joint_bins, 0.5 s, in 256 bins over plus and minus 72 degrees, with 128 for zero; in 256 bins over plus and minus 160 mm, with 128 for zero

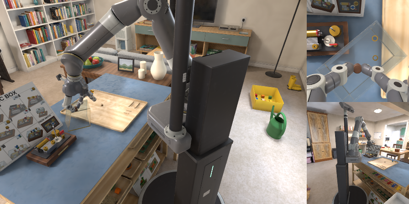R joints -67 19 -10 110 -19 45 110, 381 452 1004, 23 12 -97, 52 -85 2, 11, tips 0 -20 175, 30 107 171, 0 15 178, -30 106 172. Torso joints 746. Base. Camera -539 561 1566, 72 -45 -54, -53 -85 0

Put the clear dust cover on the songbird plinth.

101 160 112 79 116 162 185 0 128 128 128 128 128 128 128 128 128 128 128 128 128 128 128 128
